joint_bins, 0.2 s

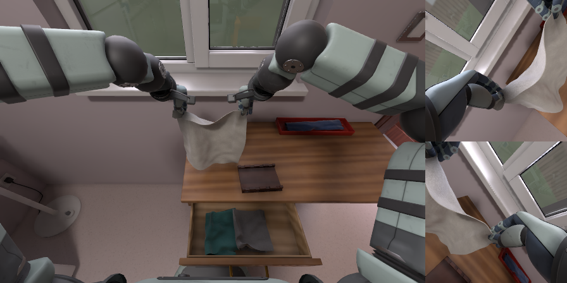R joints 123 28 88 98 82 1 -28, 529 -94 1086, -1 0 -100, 99 15 -1, 0, tips 13 40 103, 20 44 106, 2 38 104, -10 38 102. L joints 152 19 44 105 42 -14 -16, 528 97 1088, 1 0 -100, -98 19 -1, 0, tips 13 -39 101, 16 -50 105, 3 -47 104, -11 -45 102. Torso joints 691. Base. Head 0 50. Camera 131 1 1419, 64 0 -77, 0 -100 0

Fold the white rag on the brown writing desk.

128 128 128 128 128 128 128 0 128 128 128 128 128 128 128 128 128 128 128 128 128 129 128 128 128 128 128 0 128 128 128 128 128 128 128 128 128 128 128 128 128 128 128 128 128 128
